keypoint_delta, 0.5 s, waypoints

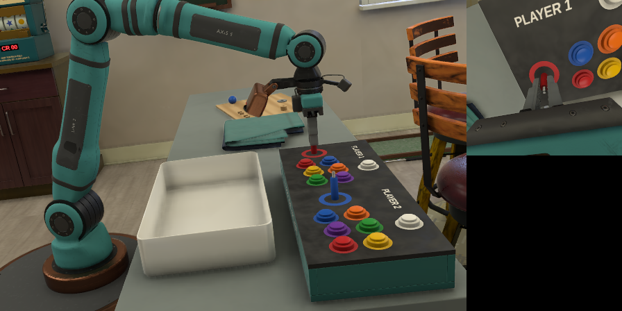R 155 388 1208, 0 100 0, -5 0 -100, 13. Base. Camera 1238, -4 32 95, 99 12 0

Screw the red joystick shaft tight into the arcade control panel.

R500499500496500516505500486 B500500500
